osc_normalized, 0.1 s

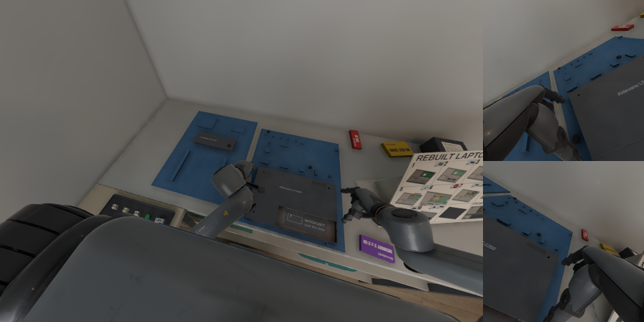R 404 -300 61, 3 12 -99, 99 -11 2, 69, tips 17 -13 122, 29 101 125, 6 44 75, -13 40 67. L 405 69 61, 2 -15 -99, -100 -9 -1, 70, tips 17 12 122, 29 -104 124, 6 -44 75, -13 -40 67. Base. Head 15 57. Camera 118 19 641, 53 15 -84, 27 -96 0

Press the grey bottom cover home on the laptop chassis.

[0.000, 0.000, 0.000, 0.000, 0.000, 0.000, -0.44, 0.000, 0.000, 0.000, 0.000, 0.000, 0.000, 0.000, 0.000, 0.000, 0.000, 0.000, 0.000, -0.001, -0.019, 0.000, 0.000, 0.000, 0.000, -0.12, 0.003, -0.021, -0.001, -0.001, 0.022, 0.000, 0.000, 0.000, 0.000, 0.000, 0.000, 0.000, 0.000, 0.000, 0.000, 0.000, 0.000]
